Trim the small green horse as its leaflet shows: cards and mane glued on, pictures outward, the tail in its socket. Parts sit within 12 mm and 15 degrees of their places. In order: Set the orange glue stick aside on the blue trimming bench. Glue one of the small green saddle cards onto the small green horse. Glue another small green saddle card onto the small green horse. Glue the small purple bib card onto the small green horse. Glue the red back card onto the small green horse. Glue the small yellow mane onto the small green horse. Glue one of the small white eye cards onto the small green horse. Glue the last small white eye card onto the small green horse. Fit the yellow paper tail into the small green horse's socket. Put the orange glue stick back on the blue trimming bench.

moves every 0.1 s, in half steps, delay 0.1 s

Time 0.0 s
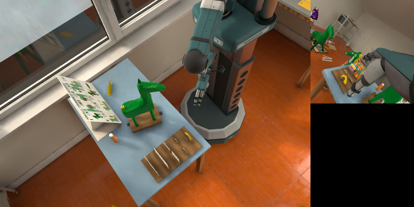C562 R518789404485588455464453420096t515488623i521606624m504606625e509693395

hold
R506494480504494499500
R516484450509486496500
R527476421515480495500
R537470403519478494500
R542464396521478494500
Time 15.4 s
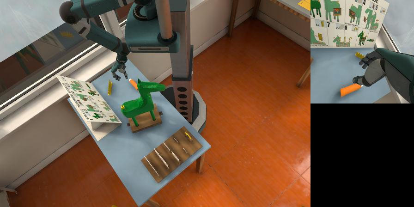C562 R398811464522596481404524511042t515518625i522577627m504573626e373674468

R487476548490576463500
R489474547492576463500i500501500m500502500
R489474547495576464500
R489472547497576464500
R491472545498574462500
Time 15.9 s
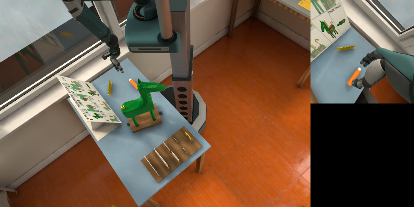C562 R395803476527582449454557568056t515511624i521582625m504582625e374658486

R492470540502574461500
R489470537504574460500
R489468535508574460500
R489466535512572457500
R489464535516570456500
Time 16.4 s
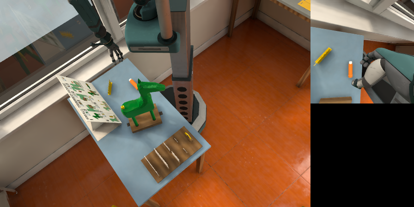C562 R392794487513576436530558575056t515511624i521582625m504582625e378648499

R489464537519568453500
R487464535521562453500
R486466533522554457500
R492478520515532472500
hold
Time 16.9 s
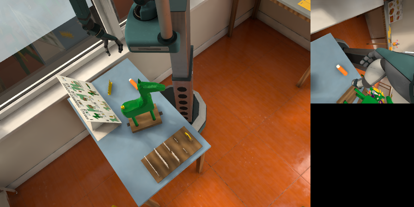C562 R389784498509583444587521545056t515511624i521582625m504582625e380646506

hold
hold
hold
R498500500500500500500
B497500503
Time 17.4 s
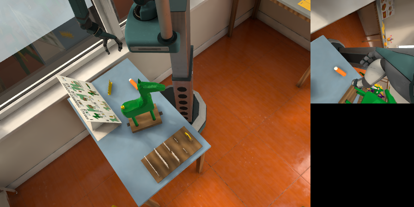C562 R389783499510583446589517542056t515511624i521582625m504582625e380647507

R500500500 B487500511
B473500521
B461499529
B451499537
B444498543
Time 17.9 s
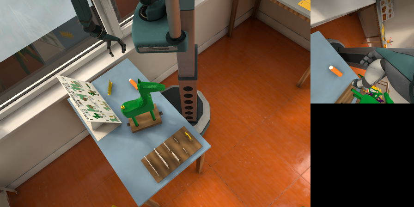C562 R396784494513583446587516546056t515511624i521582625m504582625e389647499

R500500500 B440498548
B440498548
B444498546
B451498541
B461499532
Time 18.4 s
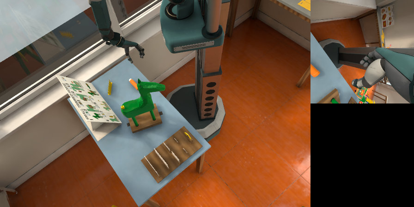C562 R430783478522583450577517562056t515511624i521582625m504582625e419647483

B473499521
B486500511
R496502501
hold
hold
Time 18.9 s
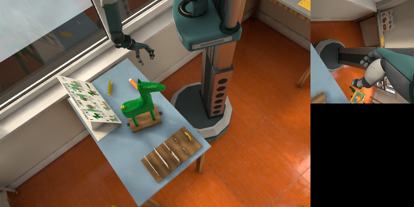C562 R443783474526583451572517567056t515511624i521582625m504582625e431647479

hold
B500500500
R500504500
R498514500e500514500
R500526500e500526500
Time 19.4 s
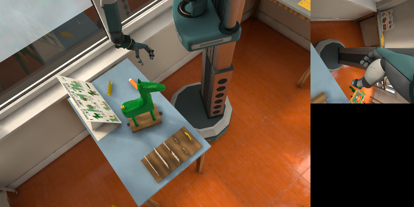C562 R442784474526583451573517567056t515511624i521582625m504582625e431647479

R502538500e500538500
R500548500e498546500
R498550500e498550500
R500546500e498546500
R502538500e500538500
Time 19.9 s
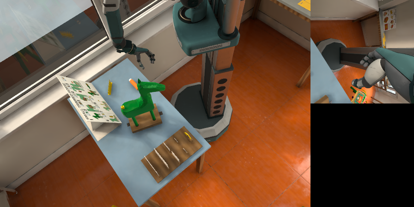C562 R442795474526583451573517567056t515511624i521582625m504582625e431658479

R500534500e502534500
R500540500e500540500
R500540500e500540500
R500538500e500538500
R500538500e500538500
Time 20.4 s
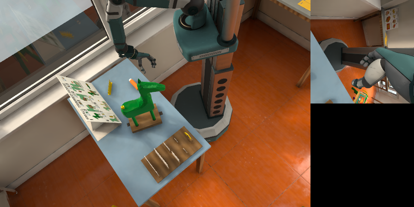C562 R442806474526583451573517567056t515511624i521582625m504582625e431669479

R500538500e500538500
R500536500e500536500
R500534500e500534500
R500534500e500534500
R500534500e500534500
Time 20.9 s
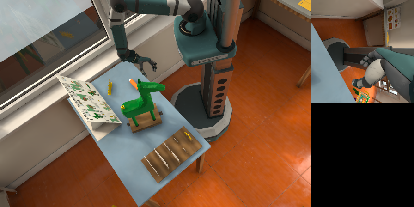C562 R442816474526583451573517567056t515511624i521582625m504582625e431679479

R500532500e502532500
R500524500e504526501
R500512500
hold
hold
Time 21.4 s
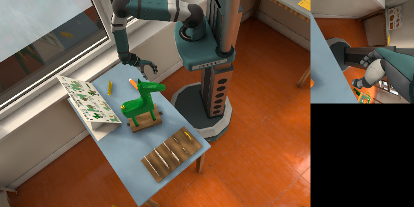C562 R442823474526583451573516567056t515511624i521582625m504582625e431686479

hold
hold
R469508506501504496500
R435514513500506492500
R412520518502508487500
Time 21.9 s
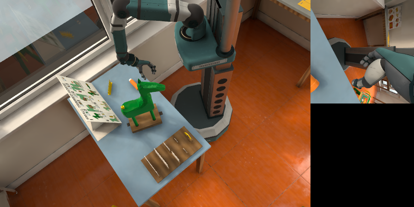C562 R437824475527583451574515566056t515511624i521582625m504582625e431688479

R400524520502508487500
R396522519502508487500
R400520520502506489500
R414520520500506492500
R433520514501504494500
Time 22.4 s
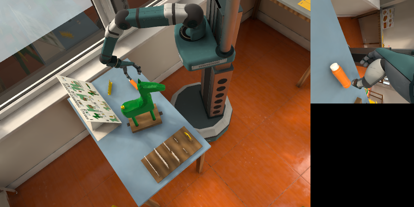C562 R411829480533580450579505561056t515511624i521582625m504582625e427710484

R464524501502502498500
R490530492502500500500
R500522492
hold
hold
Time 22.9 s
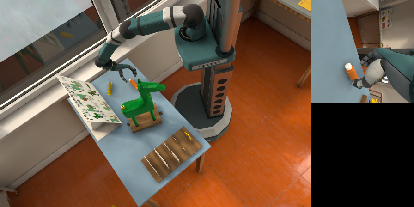C562 R404835480535580451580501560056t515511624i521582625m504582625e428727483

hold
R508516490502500502500
R516532480504498501500
R518534478504498501500
R512528481504498501500
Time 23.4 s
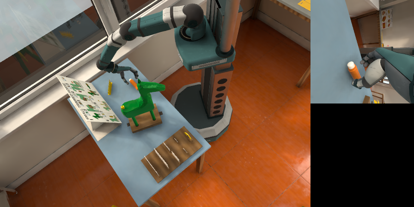C562 R407839477535581453579501561056t515511624i521582625m504582625e428729482

R512524487
R509518492
R505510495
R502504498500500500500
hold
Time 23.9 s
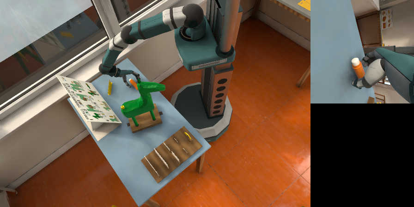C562 R409844475535582455579500562056t515511624i521582625m504582625e429732479

hold
Rt500506500i500495500m500495500
hold
Ri500495500m500495500
Rt500504500i500495500m500495500
Rt500504500i500495500m500495500
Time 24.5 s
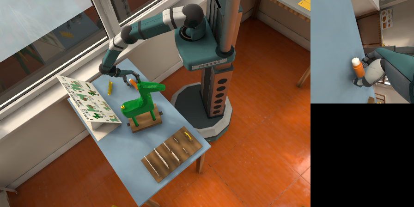C562 R409844475535582455579500562046t515516624i521577625m504577625e429733479

Ri500495500m500495500
Rt500504500i500496500m500495500
Rt500504500i500496500m500495500
Rt500504500i500496500m500495500
Rt500504500i500496500m500495500
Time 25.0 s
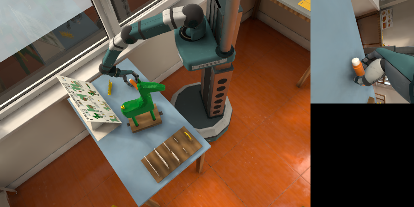C562 R409844475535582455579500562034t515521624i521570625m504570625e429733479

Rt500504500i500496500m500495500
Rt500504500i500496500m500495500
Rt500499500i500496500m500501500
Ri500496500m500501500
Rt500504499i500499499m500498499
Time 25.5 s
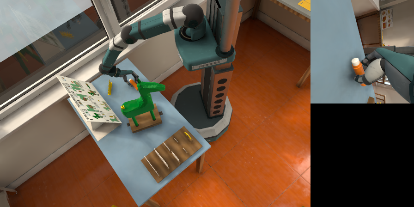C562 R409844475535582455579500562026t515524625i521565625m504565625e429733479

Rt501511498i500496499m500495499
Rt501517496i500493498m500494498
Rt501517496i500491497m500494498
hold
hold
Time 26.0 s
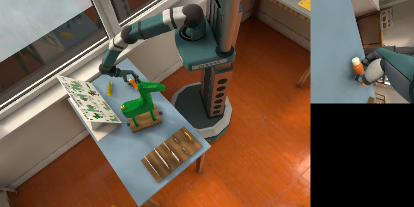C562 R409844475535582455579500562023t516526624i521564625m504564625e429733479

R500488500m501494498
R500476500
R500466498
R500464498
R500474500500500500500
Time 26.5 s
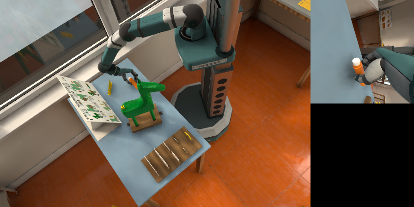C562 R409839474535582455579500562023t516526624i521564625m504564625e428727479

hold
hold
hold
R500500498496496509500
R497498496491492518500
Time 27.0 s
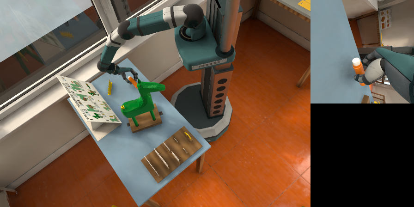C562 R409837475535582455579500562023t516526624i521564625m504564625e427723479

R497496495487488527500
R499496494486484531500
R499494494486482533500
R498494492487482535500
R496494493489482535500
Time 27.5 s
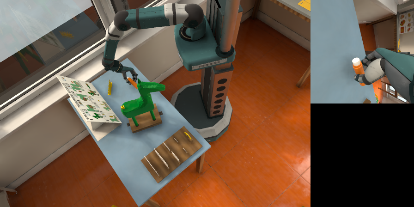C562 R407836473518584448565529570023t516526624i521564625m504564625e427707479

R496494493491482535500
R496494493491480535500
R494494493493480536500
R495496495493480536500
R495496495495480536500
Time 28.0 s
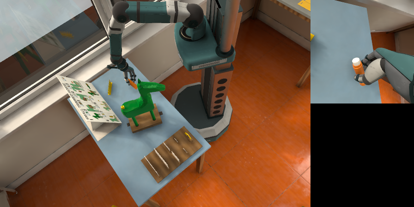C562 R406835471500582443537553577023t515526624i521564625m504564625e429694478

R495496495497480535500
R494494493497478535500
R496494493499478535500
R497496495501480535500
R495496495501480536500
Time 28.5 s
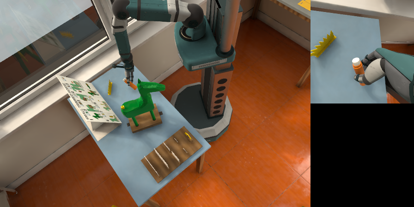C562 R404833469486579440501561579023t515526624i521564625m504564625e431688478

R497496495503480536500
R496494493503480536500
R494494493505480536500
R494494493507480535500
R494494493508480537500
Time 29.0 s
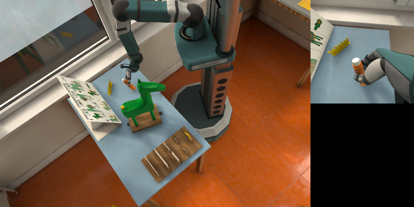C562 R402832467473574439469553579023t515526624i521564625m504564625e430691477

R494494491508482537500
R494494491510484537500
R496494493510484537500
R498492492511484536500
R503492493511486534500
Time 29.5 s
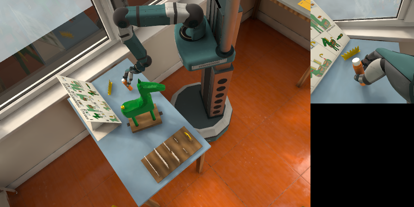C562 R400830465458568440439527574023t515526624i521564625m504564625e428700476

R505494493511488534500
R505498495510490529500
R507502496509492523500
R505510497506494517500
R504516497504496511500t502516496i499492498m500493497
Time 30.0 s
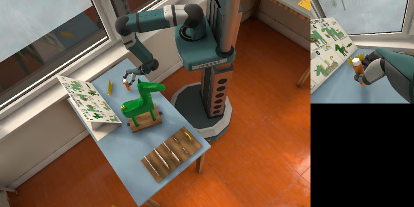C562 R401829464447562442427502569023t515526624i521564625m504564625e427712475

hold
R502504502
hold
hold
R500504500499500506500
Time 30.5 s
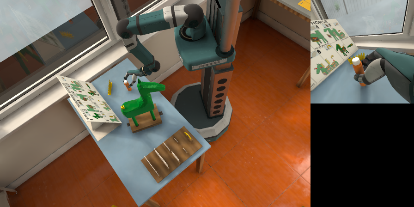C562 R401831464445561442427499568023t516526624i521564625m504564625e427717475

R500510500498500511500
R502512500
R500508500
R500506500
R500504500
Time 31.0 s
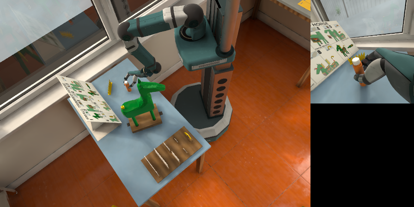C562 R401833464443558442427496568023t516526624i521564625m504564625e427722475

hold
hold
Rt500508498i500495499m500497499
Rt499500500i500499500m500499500
Rt500498500i500502500m500502500
Rt500496500i500504500m500504500
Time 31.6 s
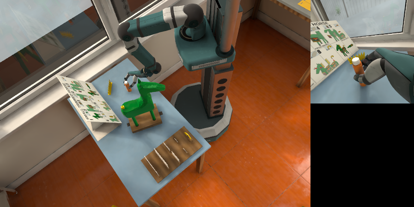C562 R401833464443558442427496568025t516525624i521565625m504565625e427722475

Rt500490500i500512500m500511500
Rt499487500i500515500m500515500
Rt499491500i500511500
Rt499496500m500506500
hold
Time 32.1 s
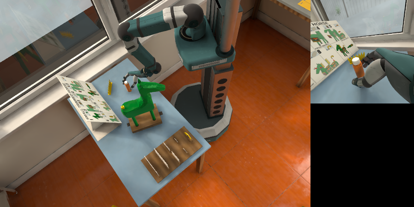C562 R401833464443558442427496568052t515513624i521580625m504580625e427722475

hold
Rt500501500
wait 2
R510492510502502500500
R518480519502504500500
R526468525502506500500
R531456530504506499500
R530430529504506499500
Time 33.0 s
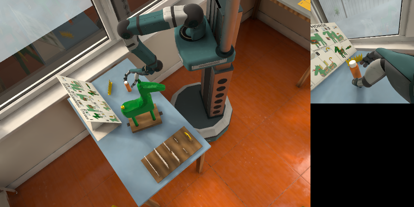C562 R405829468442559444428495570052t515513624i521580625m504581625e427719477

R524410518504502497500
R501410477506490491500
R480418431509476484500
R478428400511468482500
R486436391512466479500
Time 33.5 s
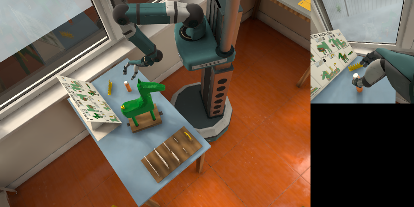C562 R407808465449566445424496565052t515514624i521580625m504581625e429693475

R496440389514464479500
R501442384514462479500
R504444381516462480500
R504444379517462482500
R502444381517462484500
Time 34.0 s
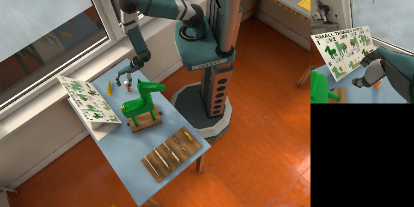C562 R407792435482580443407506537052t515514624i521580625m504581625e447662458

R504444379518462486500
R510446380518462488500
R520450380517462492500
R533460379513460495500
R545472379512460500500
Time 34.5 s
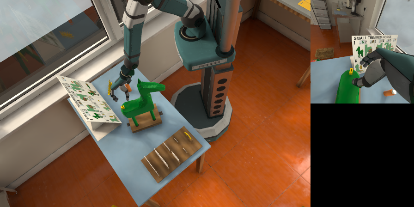C562 R410778404511589456401514504052t515514624i521580625m504581625e465649450

R555488381509460502500
R562502383507462505500
R569512388503462505500
R576520393502464508500
R581524398498464511500
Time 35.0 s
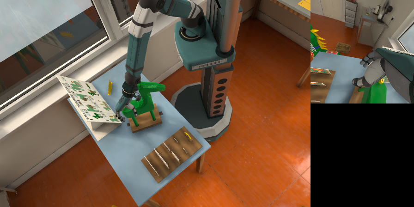C562 R425776374522593471406512469052t515514624i521580625m504581625e472651438

R582524402494466511500
R584526410492470512500
R580526422490472510500
R552518453493484507500
R521506481
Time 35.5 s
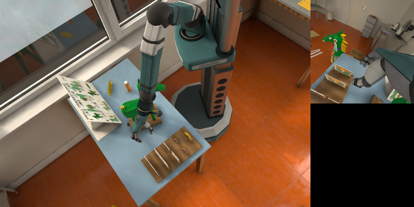C562 R446782350521594474419502442052t515514624i521580625m504581625e479659424

R505502497498500500500
hold
hold
Rt500497501i500504501m500495498
Rt500489501i498512501m501482489
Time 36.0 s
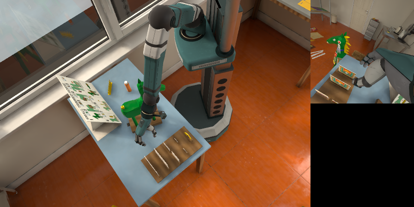C562 R448783348520594473420500440052t515514624i521580625m504581625e480660422

Rt500481500i496518500m501469471
Rt500479498i495517498m502469458
Rt500484497i496514497m501484464
Rt500492498m501494482
Rm501498493
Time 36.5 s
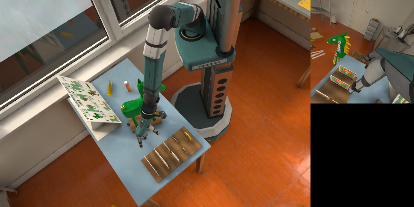C562 R448783348520594473420500440067t515491624i516602625m505545584e480660422

Rm500499495
R500508502t500510502i500494502m500500496
R499546504t500517502i500488502
R497588507i500489501
R498606509t500511500i500488500
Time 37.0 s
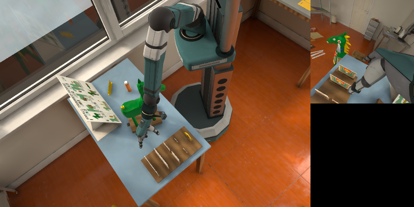C562 R448785348520594473420500440066t515493624i515603625m506544575e479662420

R498602509t500508499i500490499
R500582508t500510499i500488500
R499562506t500512500i500488500
R498534502t500511500i500487500
Rt500510500i500488500
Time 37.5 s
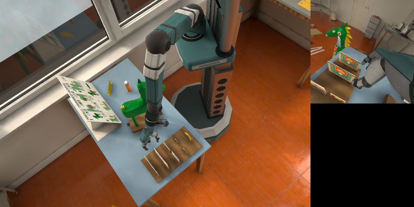C562 R448810350520594473420500440037t515512624i515583625m506544574e474681411

Rt500508500i500488500
Rt500508500i500495500
Rt500502500i500495500
Rt500503500i500496500
Ri500498500
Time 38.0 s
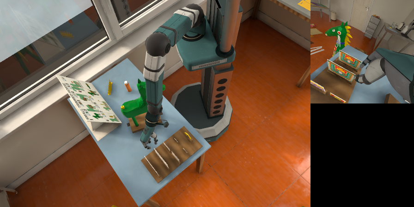C562 R448813350520594473420500440015t515526624i515568625m506544574e473682411

Rt501510498i501490498m500500498
Rt500503499i500497499m500500499
Rt501508498i501491498m500500498
Rt499498501i499504501m500500501
hold
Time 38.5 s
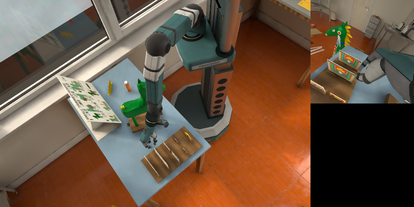C562 R448813350520594473420500440005t516532623i516560624m506544573e473682411

Rt499496501
Rt500495500i500506500
Rt500496500i500504500
hold
hold
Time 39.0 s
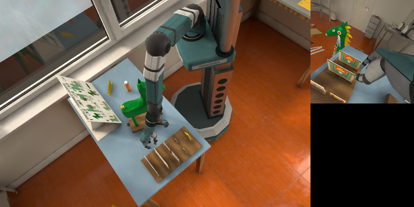C562 R448813350520594473420500440011t515528624i516565625m506544574e473682411

hold
hold
R503518495
R506536489498500498500
R506538491
R503530495
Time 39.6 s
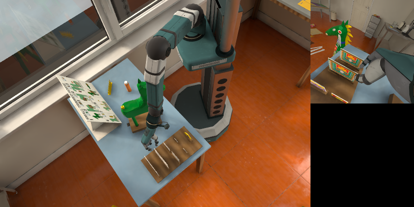C562 R449818348520594472420500440014t515527624i516567625m506544574e473686409

R502524498
R502518500
R500510500
hold
hold
